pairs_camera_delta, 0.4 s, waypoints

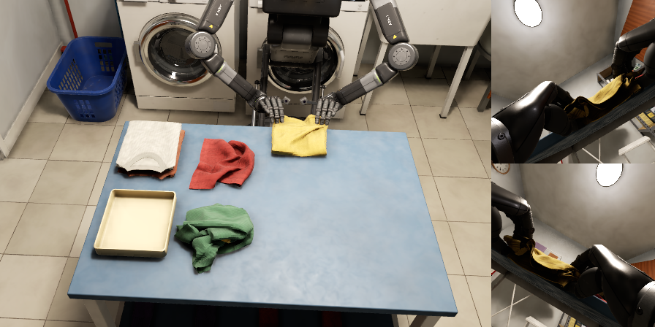R 115 -142 1548, 21 81 -55, 10 -57 -81, 12, tips 15 30 125, 21 59 126, 4 56 127, -12 57 122, -28 90 109. L 249 -137 1547, -28 80 -54, 7 58 81, 15, tips 15 -27 125, 21 -59 126, 4 -56 126, -12 -57 122, -28 -90 109. Base. Camera 1034, 2 -69 -73

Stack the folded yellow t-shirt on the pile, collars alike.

R: position x=+0 y=+0 z=-1 rotation rx=+0.1 ry=+0.0 rz=+0.0 grip=-12 thumb thumb_x=+0 thumb_y=+9 thumb_z=-1 index index_x=+0 index_y=-12 index_z=-2 middle middle_x=+0 middle_y=-5 middle_z=-1 ring ring_x=+0 ring_y=-9 ring_z=+0 little little_x=+0 little_y=+0 little_z=+0 | L: position x=+0 y=-1 z=-1 rotation rx=+0.1 ry=+0.0 rz=+0.0 grip=-15 thumb thumb_x=+0 thumb_y=-8 thumb_z=+0 index index_x=+0 index_y=+11 index_z=-2 middle middle_x=+0 middle_y=+9 middle_z=+0 ring ring_x=-1 ring_y=+9 ring_z=+0 little little_x=+0 little_y=+0 little_z=+0 | base forward=+0 left=+0 turn_left=+0.0
